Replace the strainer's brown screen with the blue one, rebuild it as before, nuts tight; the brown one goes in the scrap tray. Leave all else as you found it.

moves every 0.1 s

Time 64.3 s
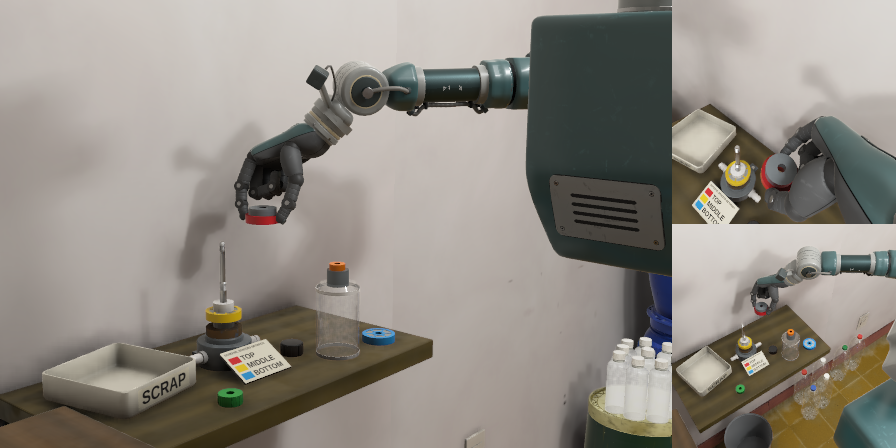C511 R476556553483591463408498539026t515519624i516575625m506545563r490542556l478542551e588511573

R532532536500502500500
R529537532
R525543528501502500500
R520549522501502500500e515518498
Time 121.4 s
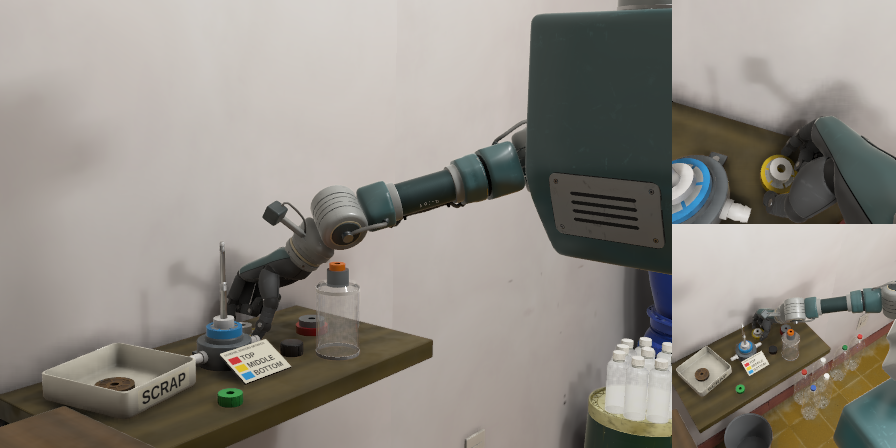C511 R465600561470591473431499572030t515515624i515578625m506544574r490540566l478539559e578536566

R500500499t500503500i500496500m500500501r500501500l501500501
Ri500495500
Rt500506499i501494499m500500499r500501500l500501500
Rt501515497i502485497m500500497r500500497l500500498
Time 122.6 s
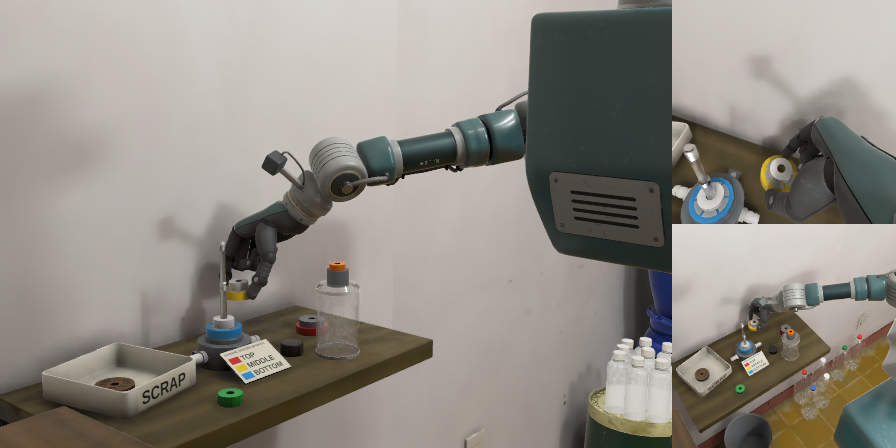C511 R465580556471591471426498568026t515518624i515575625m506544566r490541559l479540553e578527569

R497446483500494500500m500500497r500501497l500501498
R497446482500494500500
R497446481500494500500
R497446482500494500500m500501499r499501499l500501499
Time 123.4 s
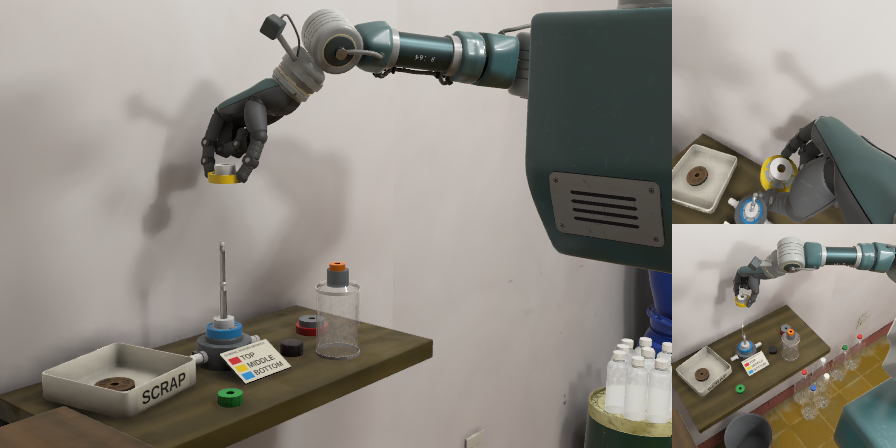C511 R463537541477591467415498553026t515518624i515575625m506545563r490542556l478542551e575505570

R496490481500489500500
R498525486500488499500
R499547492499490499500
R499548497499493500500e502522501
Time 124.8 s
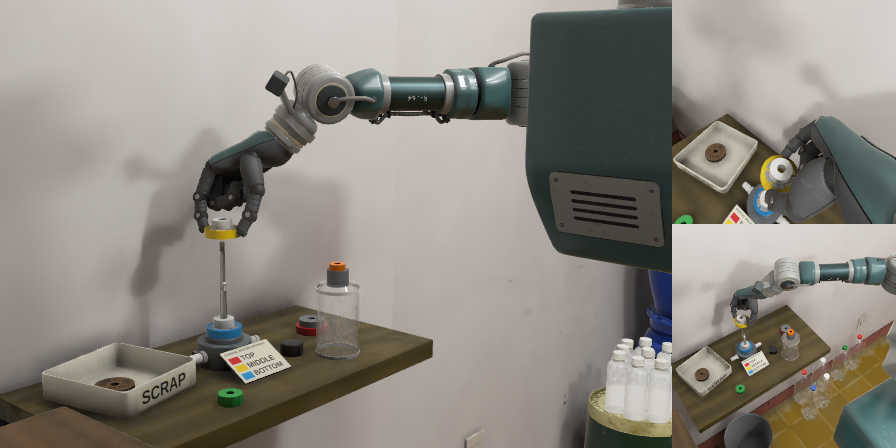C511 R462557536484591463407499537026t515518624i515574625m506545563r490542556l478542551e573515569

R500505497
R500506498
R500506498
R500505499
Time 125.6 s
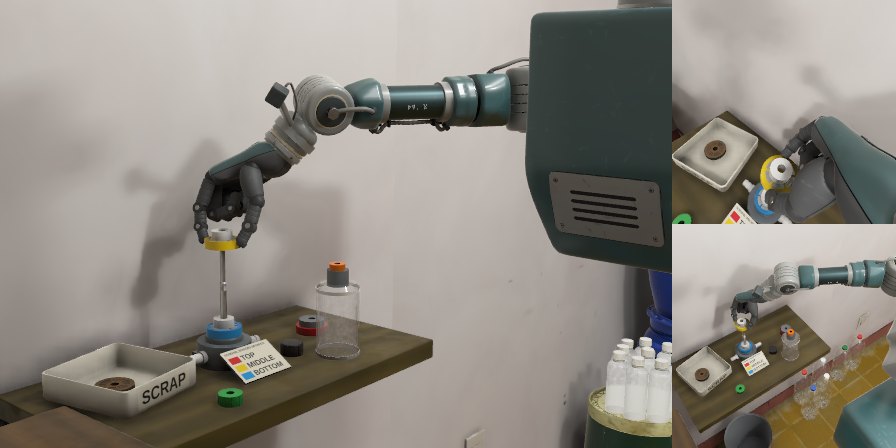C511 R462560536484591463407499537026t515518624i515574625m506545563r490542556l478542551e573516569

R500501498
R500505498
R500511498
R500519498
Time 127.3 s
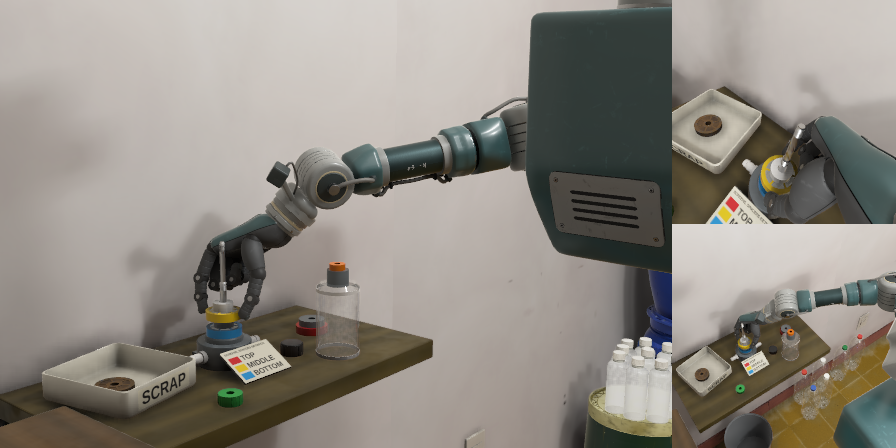C511 R462585536483591463407498537031t515515624i514578625m506545563r490542556l478542551e573529567

Rm500499506r500500504l500499503
Rt501497500i501503500r500499503l500499503
R501494498m500500506r500499506l501498506
R501486499m500500506l501500503
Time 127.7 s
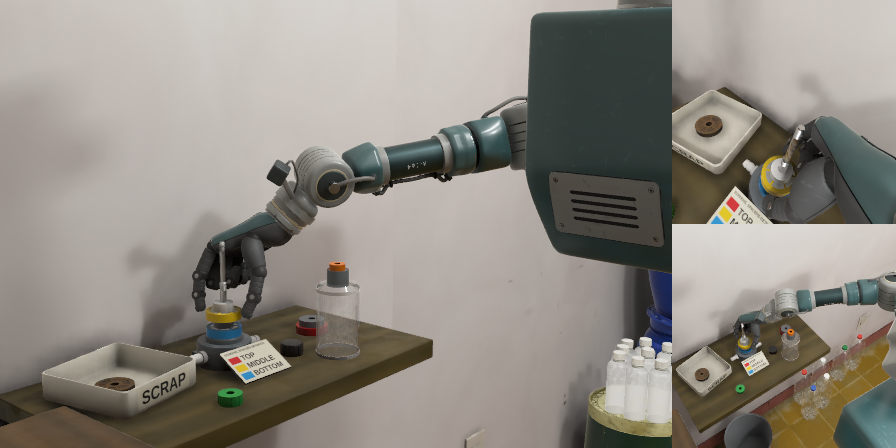C511 R462583536483591463407498537036t515511624i515582625m506543570r490541562l478539556e573529567

R502474501t500499500i500502500r500499505l500500503
R504463504r500500502l500500502
R509456510r500500502l501499503
R515456517500500499500l501500501
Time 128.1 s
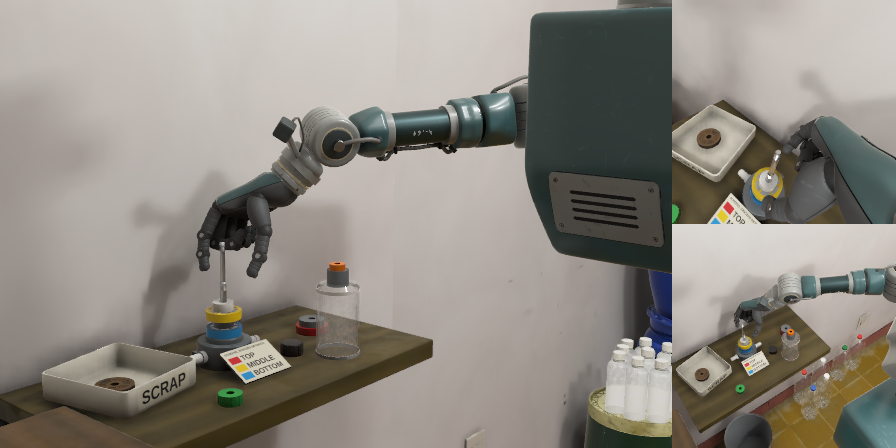C511 R465568540483591463407498537038t515511624i515583625m506543574r490541565l479539559e576522569

R523464525500501499500l501500501
R529476532500502500500
R533490536
R533499538500502500500
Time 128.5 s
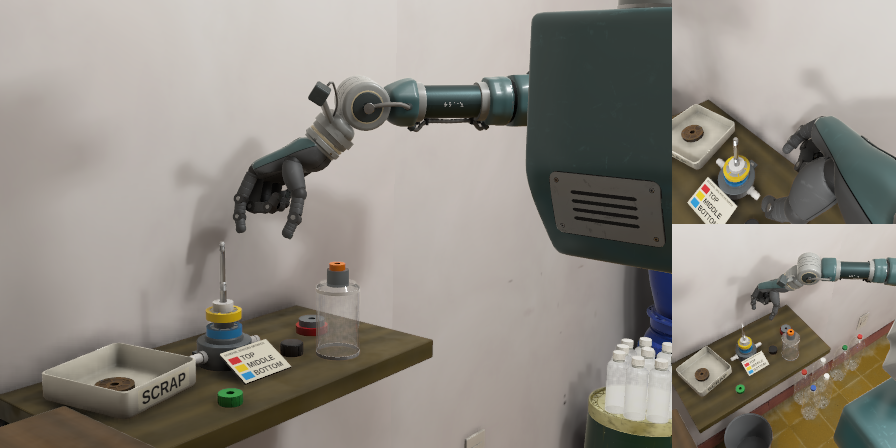C511 R477560554482591464408498539038t515510624i515583625m506543574r490541566l479539559e589517573

R532511536500502499500e532503503
R530522533500502499500e530507501
R525533528500502500500e524510500
R520542521500502500500e518517498
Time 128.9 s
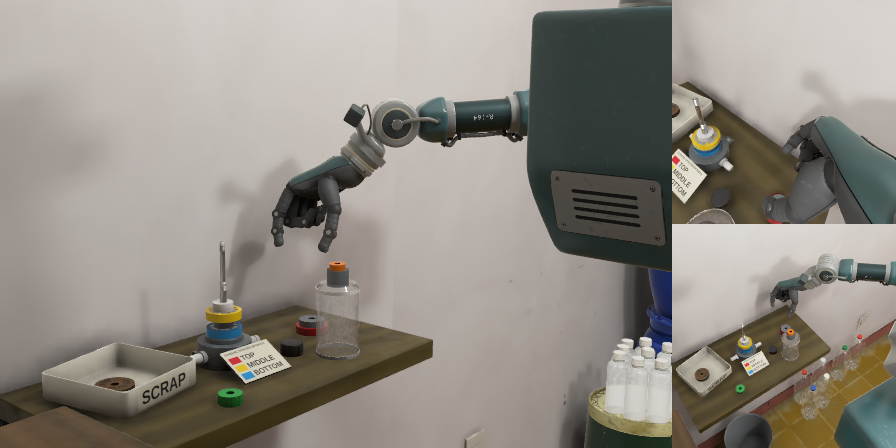C511 R488570567481591464409498542038t515510624i515583625m506543574r490541566l479539559e601519574

R513546513500502500500e510520497
R508546506500502500500e502519497
R504540502
R502529500
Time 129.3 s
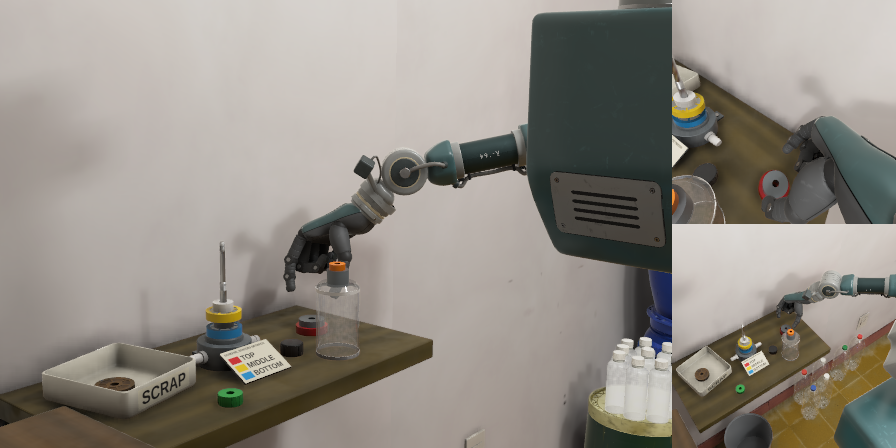C511 R491588571481591464410498544038t515510624i515583625m506543574r490541566l479539559e603527573

R500516499
R500506498
hold
R500500499500501499500
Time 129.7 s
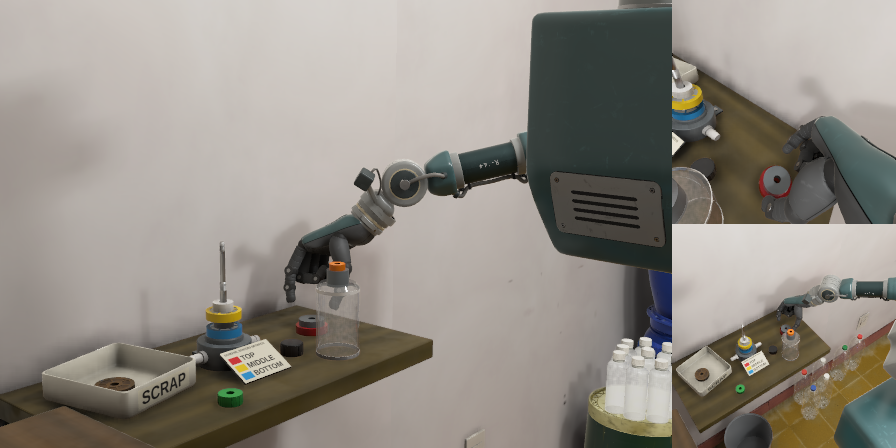C511 R491591571481591464410498544038t515510624i515583625m506543574r490541566l479539559e603529572

hold
R500499498
hold
hold
hold
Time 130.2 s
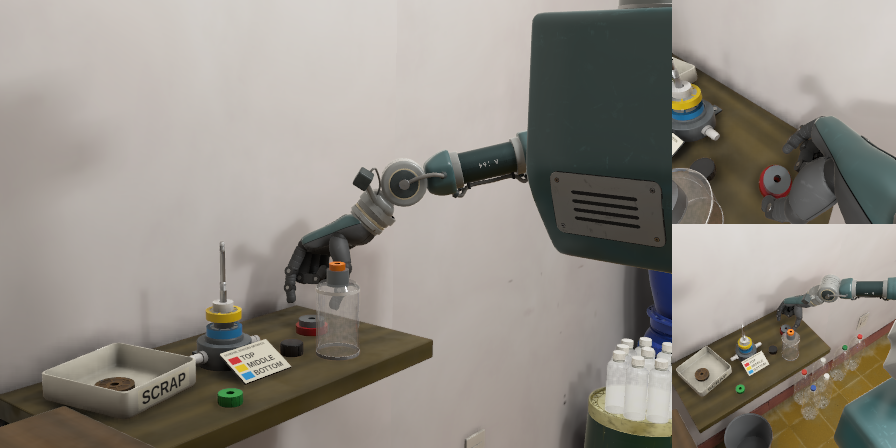C511 R491591571481591464410499544038t515510624i515583625m506543574r490541566l479539559e603528572

R499506499
R499513500
R500518499
R500517499
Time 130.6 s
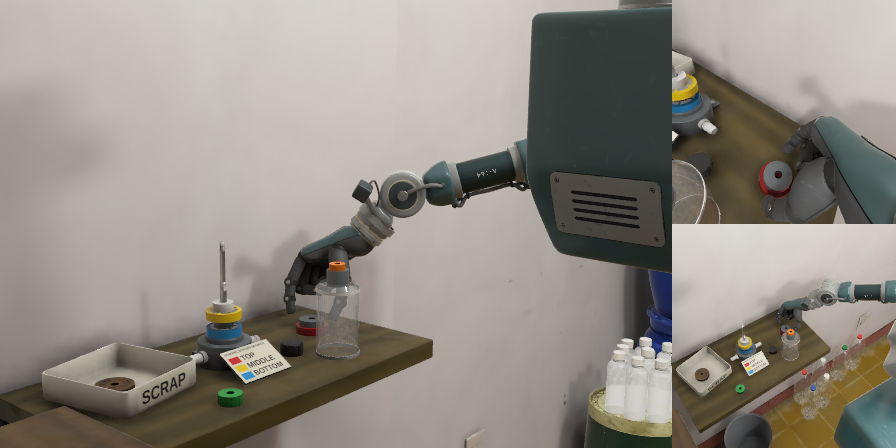C511 R490596571481591464410499544038t515510624i515583625m506543574r490541566l479539559e602530572

R500514498501500501500
R500510498t500503500i500497500
R500506498t500509500i500491500
Rt500504500i500495500
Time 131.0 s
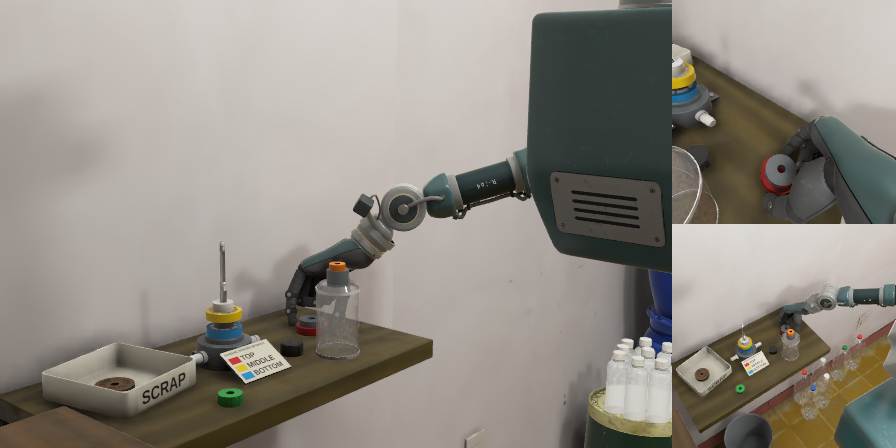C511 R490600571480591465410498544031t515515624i515578625m506543574r490541566l479539559e601533571

Rt500507500i500494500r500500499l500500499
R500500499t500515498i501487498m500500497r500500497l500500498
Rt501523495i502478495l500500497
Rt501522495m500500497r500500497
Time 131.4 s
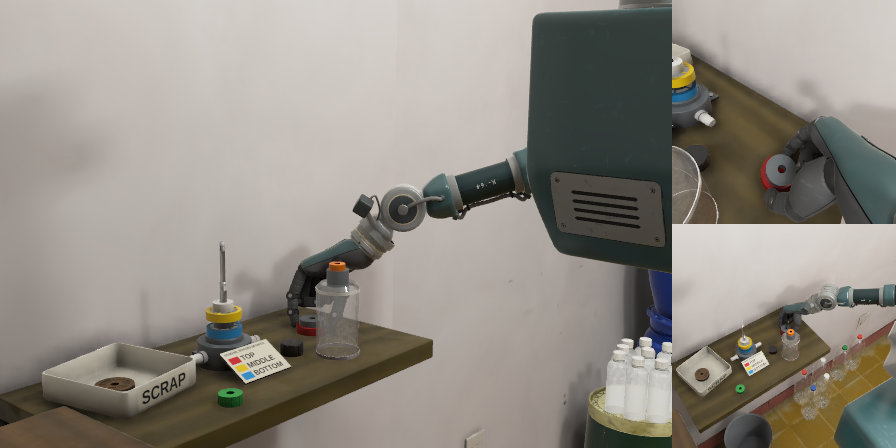C511 R490600571480591465410498544026t515519624i515575625m506544571r490540563l479539557e601533571

Rt501523495i503477495m500500497r500500497l501501498
Rm500500497l501501498
R500498498m500500497r500500497l501501498
R500490498m500500497l500500498
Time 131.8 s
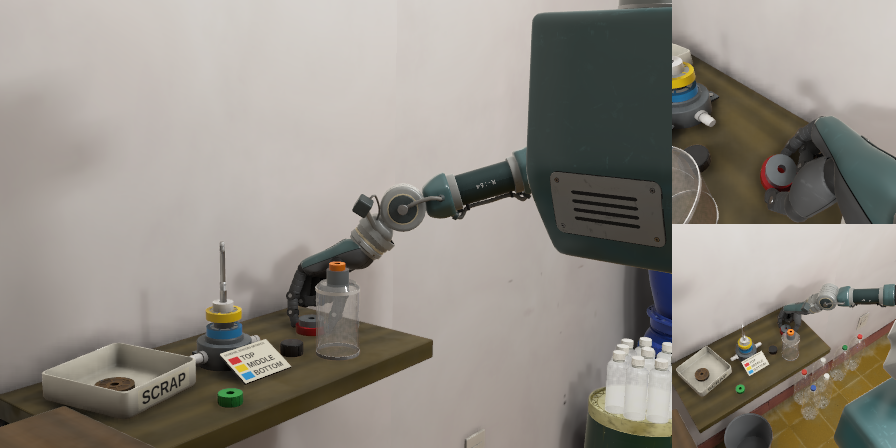C511 R490600571481591465410498544025t515519624i515575625m507544568r490541560l479540554e601533571

R499480497m500500497r500501497l500500498
R497465495500500500500
R494456492m500500497r500501497l500501498
R490450487
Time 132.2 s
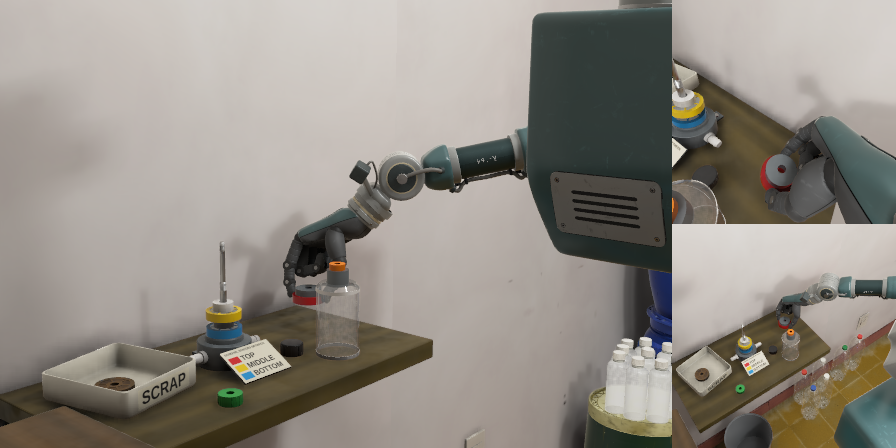C511 R489586569481592465410498544026t515519624i515575625m507544564r490541557l478541552e602528572

R487450482500499500500
R482452477500498500500t503523494m500501499r500501499l500501499e486480503
R478457473500498500500e481480502
R474461469500498500500
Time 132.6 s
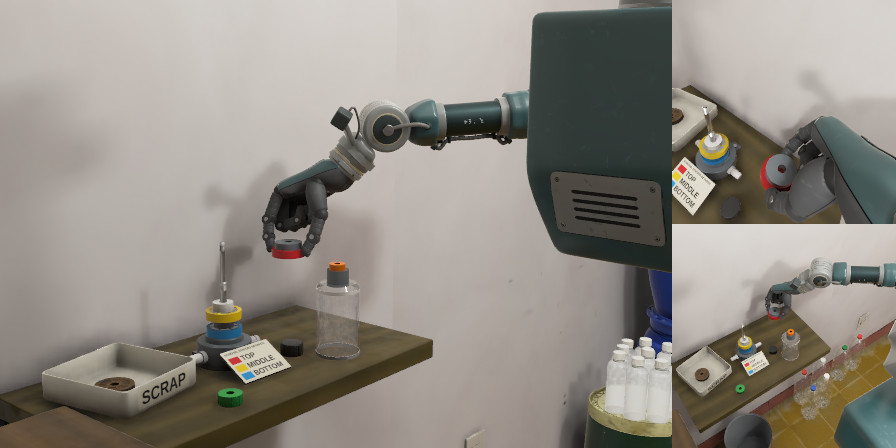C511 R481567560481592464409498542026t516519624i515575625m507544563r490542556l478542551e597520573

R472466466500497500500
R471469463500497500500
R470473462499497500500
R470479462500497500500
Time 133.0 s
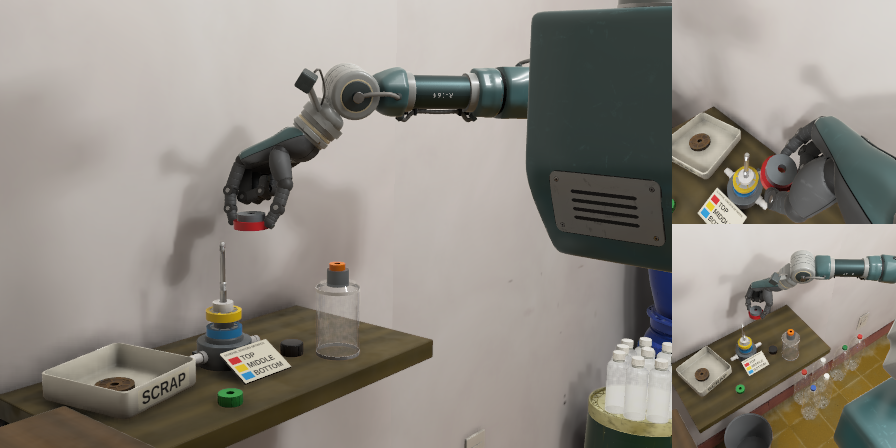C511 R469555545483591463408499538026t516519624i515575625m507545563r490542556l478542551e584515572

R472487465500497500500
R480499475
R489508485
R497509494
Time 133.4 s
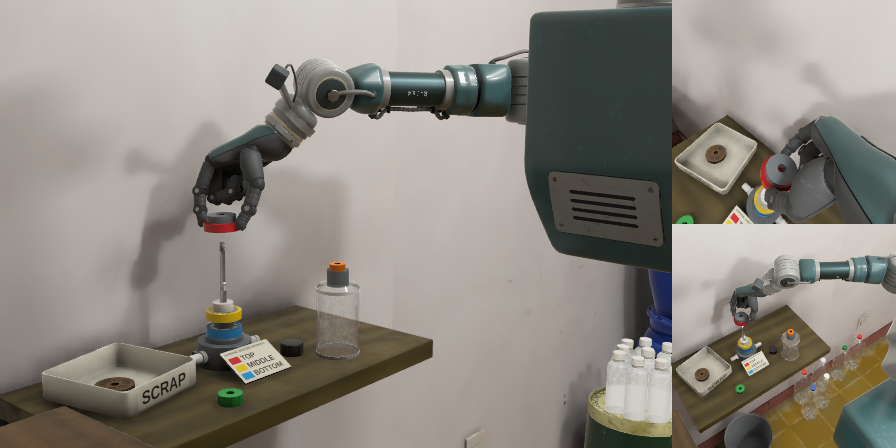C511 R462555536484591463407499536026t516519624i515575625m507545563r490542556l478542551e574514569

hold
hold
hold
R500500498
R500502498500499500500
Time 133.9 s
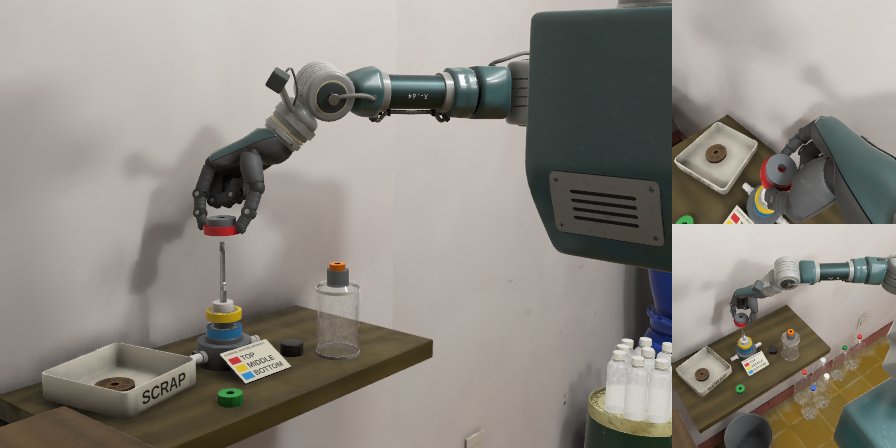C511 R462556536484591463407498536026t516519624i515575625m507545563r490542556l478542551e573514569

R500505498
R500506498
R500506498
R500505498
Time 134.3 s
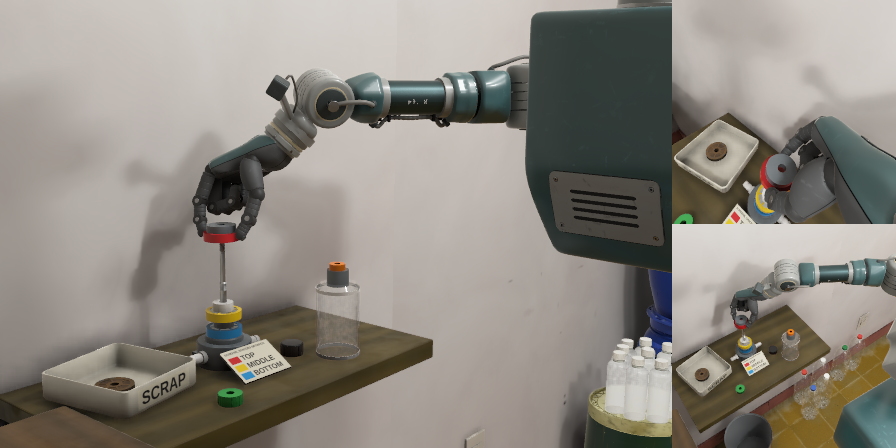C511 R462558536484591462407499536026t516519624i515575625m507545563r490542556l478542551e573516569

R500505498
R500505498t501522495i503477494r499501500
R500505498
R500503498
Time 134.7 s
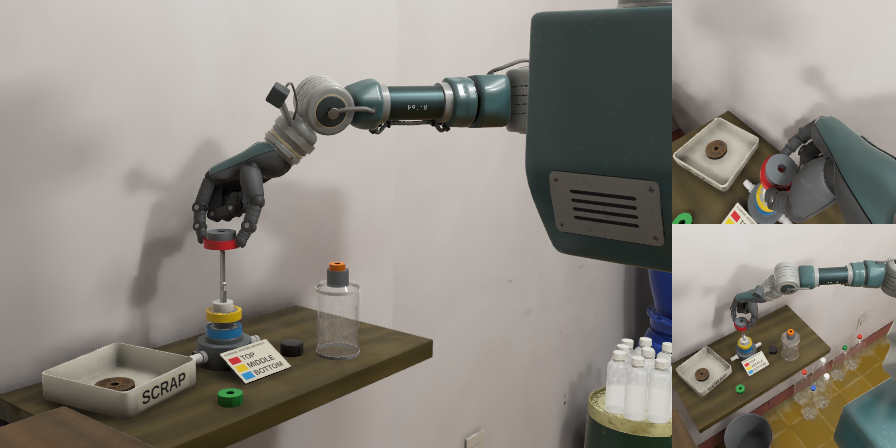C511 R462560536484591462407499536026t515519624i516575625m507545563r490543556l478542551e573517569

hold
hold
R501505498
R501512498
R501521499
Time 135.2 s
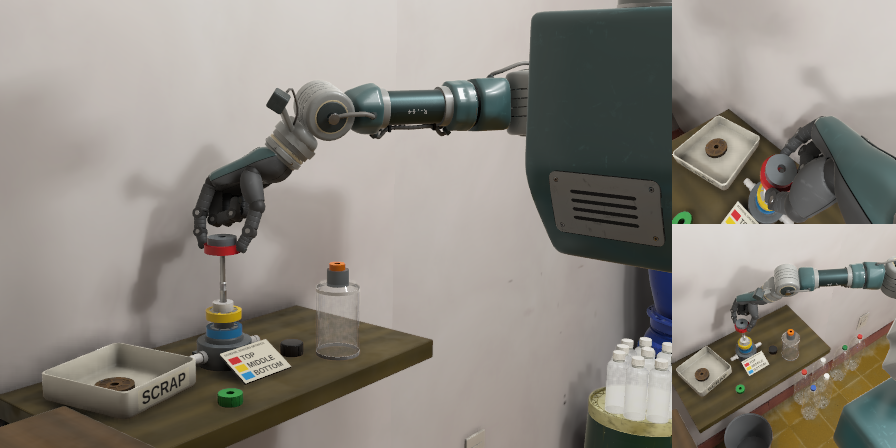C511 R462563536484591462407498536026t515519624i516575625m507545563r489543556l478542551e573518569

R500528499
R500532499
R500530498
R500523499
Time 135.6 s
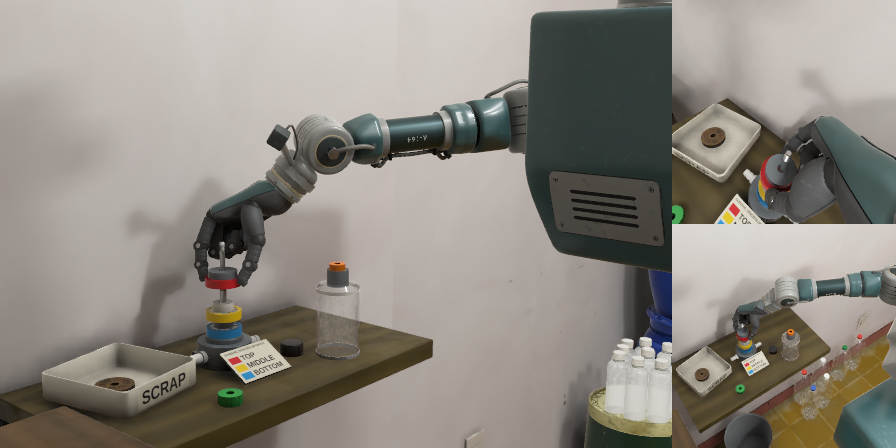C511 R462575536484591462407499536026t515519624i516575625m507545563r489543556l478542551e573524568

R501516498t502517497i501483496
R501508498t501506499i500494499
R501504498t500499500i500501500
Ri501501500
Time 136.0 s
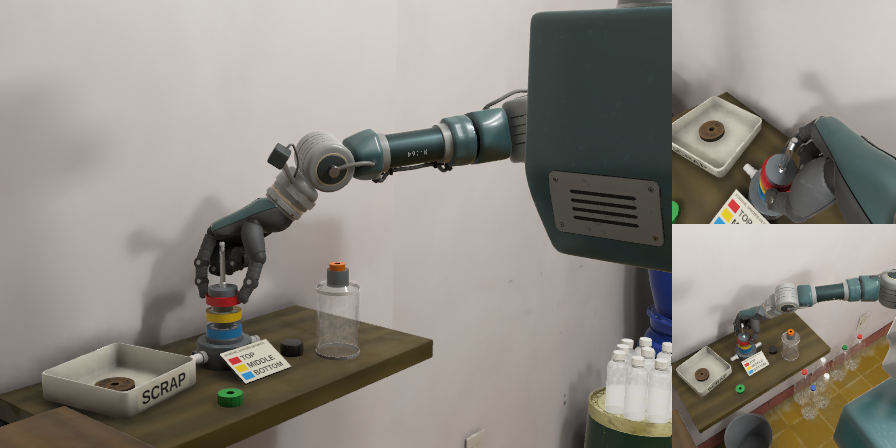C511 R462579536484591462407498536027t515518624i515576625m507545563r489543556l478542551e573527567

Rt500498500i501501500
R500500499t500497500i500501500
Rt500494500i500505500m500500502r500499501l500499501
Ri499505500m500499506r500500503l500500503
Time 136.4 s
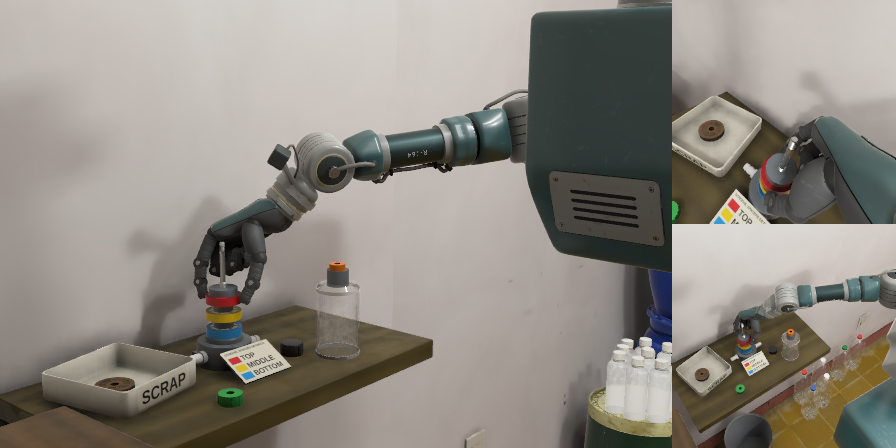C511 R462579536484591462407499536032t515515624i516579625m507545563r489543556l478542551e573527567

Rt500497500i499503500r500498506l500499504
R500495498m500500506r500499504l501498506e499494501
R500487498m500500506r501497504
R500474499t500496500i500503500r501498503l501499502
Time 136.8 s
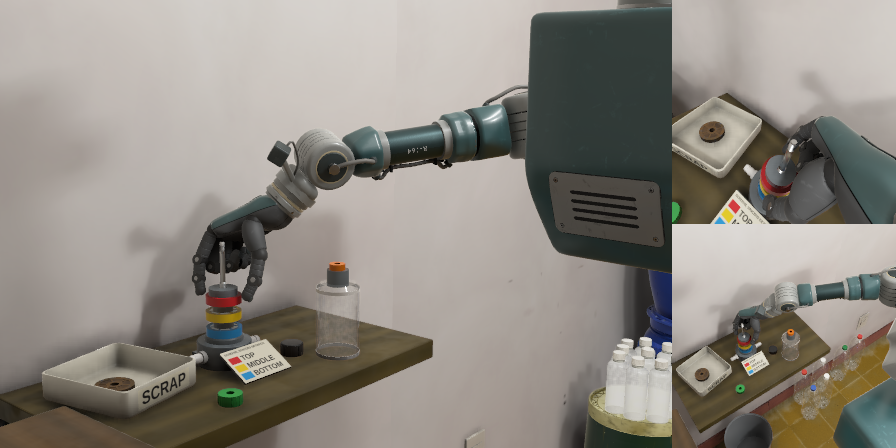C511 R462577536484591462407499536036t515512624i515582625m507544571r490541562l478540557e573525568

R500463499r500499503l500500502
R500454497i500503500m500500501
R500450495
R501451488502499500500r500501502
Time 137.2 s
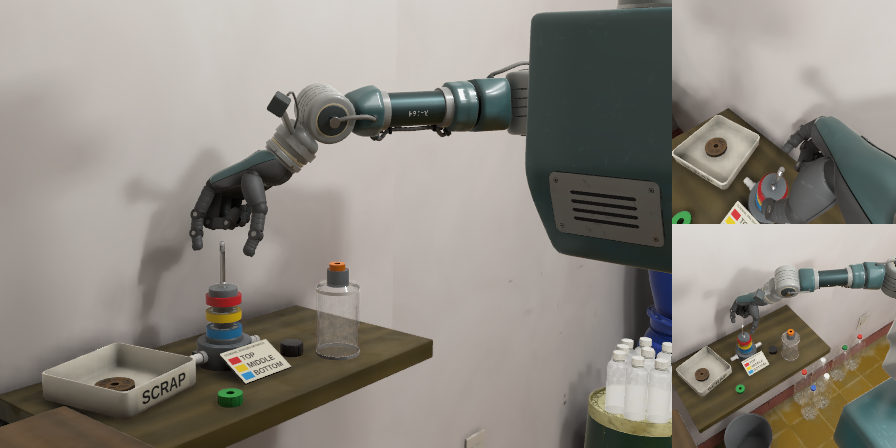C511 R462560536484591462407498536041t515508624i515585625m507544574r490540565l478540559e574516569

R502456477505498499500m500500501l501499501
R503472467508495498500
R504493464510494498500
R504510471509494498500
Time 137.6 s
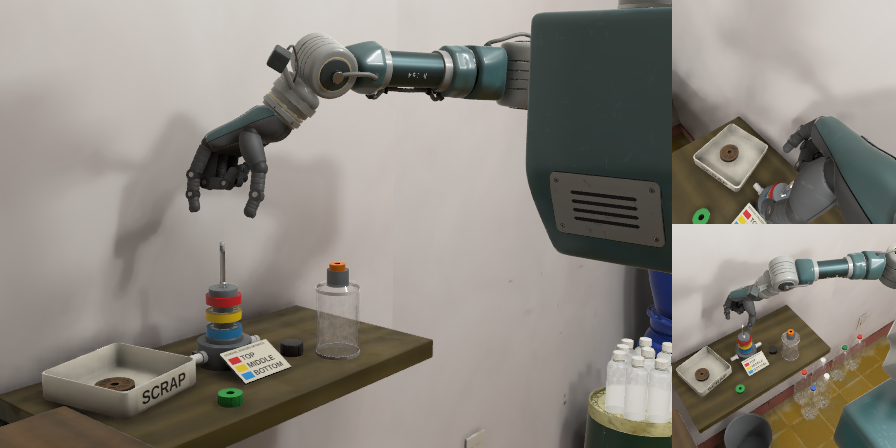C511 R464549525487595471405497530042t515508624i515585625m507543574r490540566l479539560e569508568

R502516484507495498500
R501514494504497499500
hold
hold
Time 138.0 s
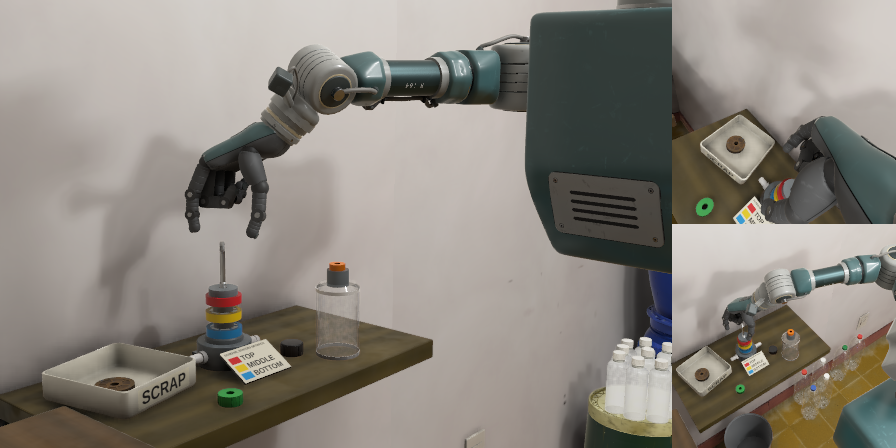C511 R465554521490597477403496526042t515508624i515585625m507543575r490540566l479539560e567509567

R500500498
hold
Ri500501500
Rt500495501i502507501m499501511
Rt500488501i505514501m498512533
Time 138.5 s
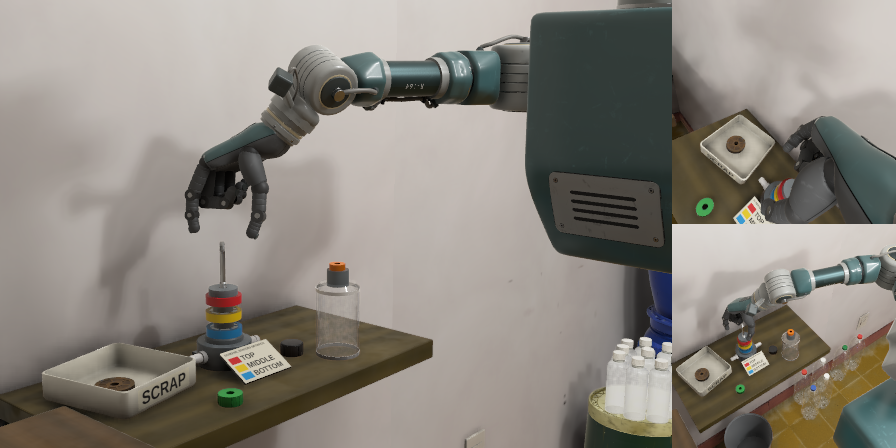C511 R465554521490597477403496526044t515507624i515587626m506543577r490540566l479539560e567509567

Rt500483499i506516499m499541547
Rt500485498i507513498m500555539
Rm502550518
Rm502528502
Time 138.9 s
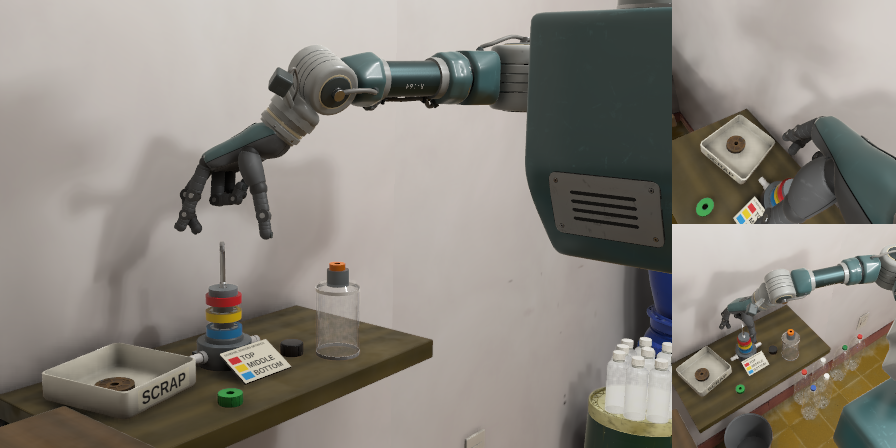C511 R465554521490597477403496526095t515489623i523603625m505594626r490540566l479539560e567509567

Rm501512499
hold
R501499495501500500500t500505501i500495500m500493500
R502497489502499499500t500511502i500489501m500488500
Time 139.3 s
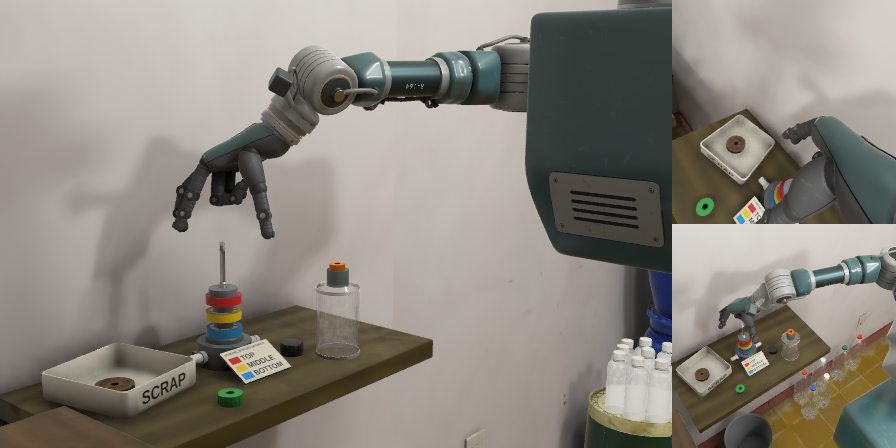C511 R465554521490597477403496526096t515489623i524603625m507605625r490540566l479539560e567509567

R503503479503498499500t500513501i500490500m500488500
R505516469505497499500t500513500i500494499m500488500
R506529463507496499500t500510500i500494499m500488500
R506536463508495498500t500511500i500490500m500488500
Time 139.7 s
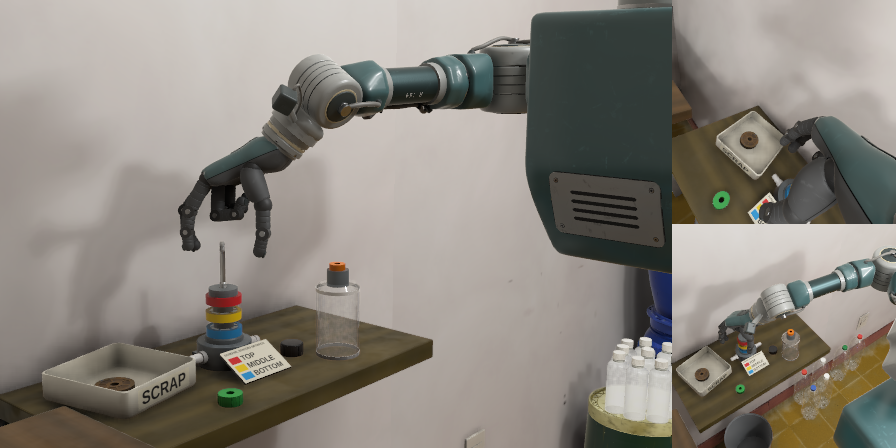C511 R467559511492598483402496522070t515504624i523591626m506588625r490540566l479539560e562510564

R505542468508495498500t500513500i500489500m500488500
R504547475508495498500t500511500i500489500m500495500
R504549482508495499500t500503500i500495500m500495500
R502547488507496499500t500502500i500495500m500497500
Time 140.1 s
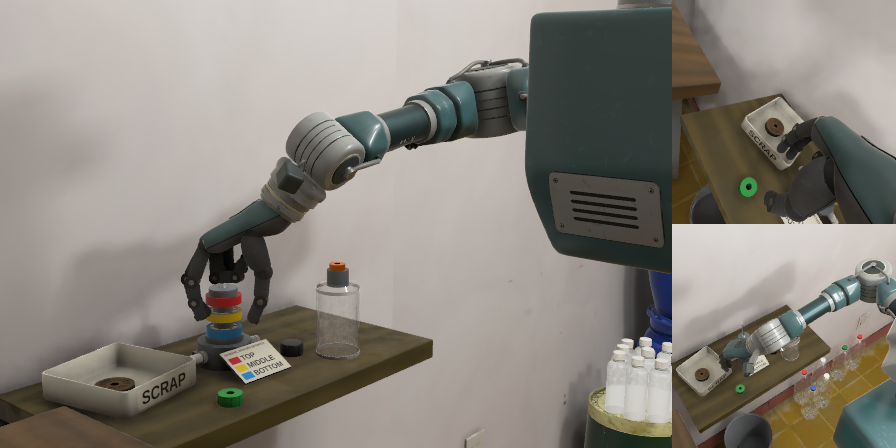C511 R469578501495600494401496514047t515517625i523578626m506578625r490540566l479539560e554518559

R501540493506496499500t500499500i500499500m500499500
R501529496505497499500t501506499i500496499m500497499r500500499l500500499
R501517498t500501500i500498500m500499500
R500507499t500505499i500497499m500497499
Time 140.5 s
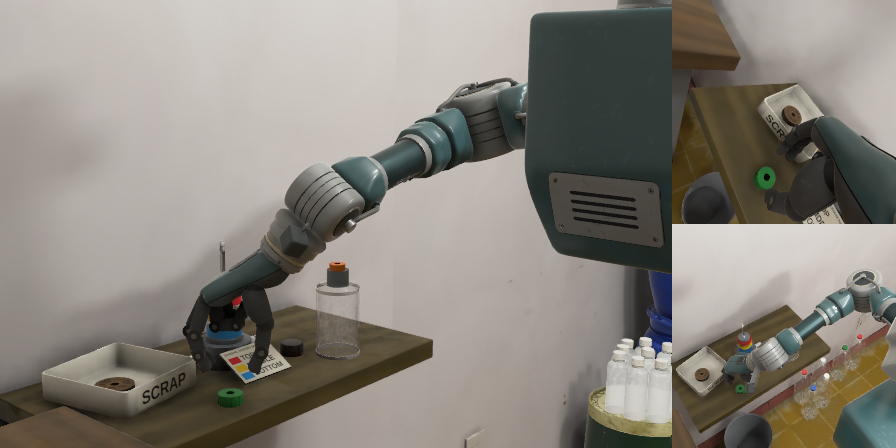C511 R469591499497600500401497510041t515519624i523575625m506575625r490540566l479539559e551524556

Rt500511498i500494499m500494499r500500498l500501498
Rt500500501i501500500m500500501r500500501l500500501
Rt500497501i500502501m500502501r500500501
R500503499
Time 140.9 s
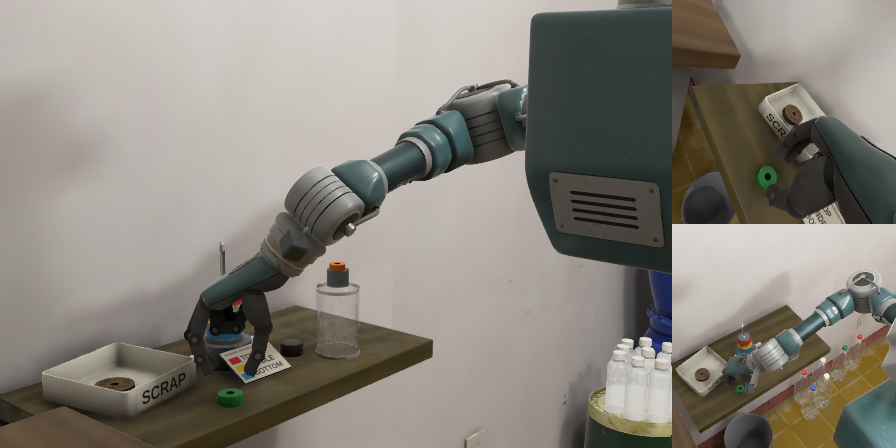C511 R469592499497600500401497510037t515521624i524573625m506573625r490540566l478539559e551525556

R500509499i500501500
R500514499
R500516499
R500515499
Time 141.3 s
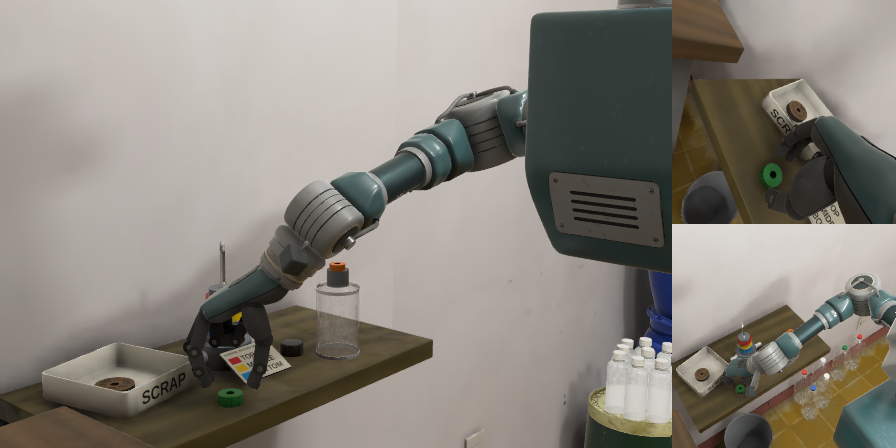C511 R469596499497600500401497510041t515519625i524574625m506575626r490540566l478539560e551528555

R500512498501500500500
R500508498t500507500i500495500m500494500
Rt500511500i500489500m500489500
Rt500505499i500499500m500498499l500500499
